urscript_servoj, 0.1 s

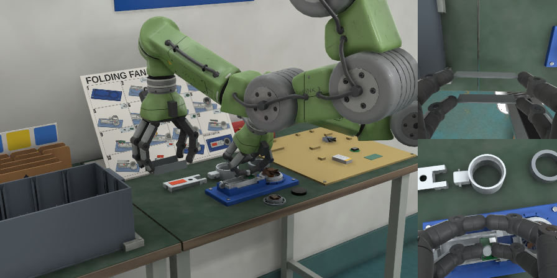R joints -35 -18 37 88 121 109 -74, 476 -46 831, 46 -18 -87, -33 -94 2, 0, tips 18 -8 130, 18 5 130, -18 11 130, -18 -12 130. L joints 2 -26 88 49 123 145 -161, 471 209 930, 0 0 -100, -21 -98 0, 75, tips 18 43 146, 18 -48 146, -18 -46 146, -18 46 146. Torso joints 718. Base. Camera -369 913 1327, 68 -67 -31, -71 -70 -3
servoj([-0.6091, -0.3065, 0.6440, 1.5275, 2.1154, 1.8951, -1.2999]) # right
rq_move(255) # right
set_thumb([0.018, -0.008, 0.130]) # right
set_index([0.018, 0.005, 0.130]) # right
set_middle([-0.018, 0.011, 0.130]) # right
set_ring([-0.018, -0.012, 0.130]) # right
servoj([0.0311, -0.4489, 1.5310, 0.8595, 2.1387, 2.5282, -2.8168]) # left
rq_move(103) # left
set_thumb([0.018, 0.043, 0.146]) # left
set_index([0.018, -0.048, 0.146]) # left
set_middle([-0.018, -0.046, 0.146]) # left
set_ring([-0.018, 0.046, 0.146]) # left
set_torso([0.718])
set_base([0.000, 0.000, 0.0000])

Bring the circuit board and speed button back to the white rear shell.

servoj([-0.6102, -0.3048, 0.6356, 1.5244, 2.1212, 1.8819, -1.2884]) # right
set_thumb([0.018, -0.007, 0.129]) # right
set_index([0.018, 0.003, 0.128]) # right
set_middle([-0.018, 0.007, 0.128]) # right
set_ring([-0.018, -0.008, 0.129]) # right
rq_move(132) # left
set_thumb([0.018, 0.039, 0.146]) # left
set_index([0.018, -0.043, 0.146]) # left
set_middle([-0.018, -0.042, 0.146]) # left
set_ring([-0.018, 0.043, 0.146]) # left
set_base([0.000, 0.000, -0.0001])
